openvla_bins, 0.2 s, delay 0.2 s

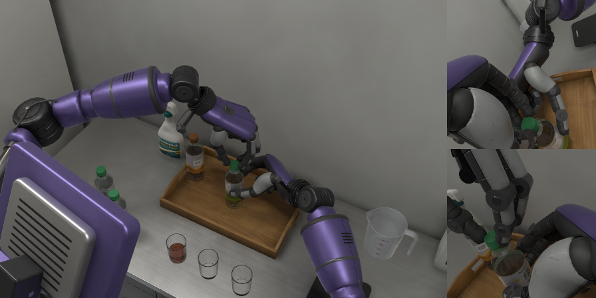R 47 119 1794, -81 30 51, 17 -71 68, 54, tips 26 42 218, 41 121 219, 11 122 219, -18 75 98, -39 73 89. L 36 37 1714, 0 69 73, -100 -3 2, 21, tips 27 -57 217, 41 -106 219, 11 -102 219, -18 -75 98, -39 -74 89. Camera 1491, 0 -70 -72

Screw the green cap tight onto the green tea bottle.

128 128 128 128 128 128 59 128 128 128 128 128 128 128 128 128 128 128 128 128 128 128 128 128 128 127 160 162 8 128 128 128 128 128 128 128 128 128 128 128 128 128 128 128
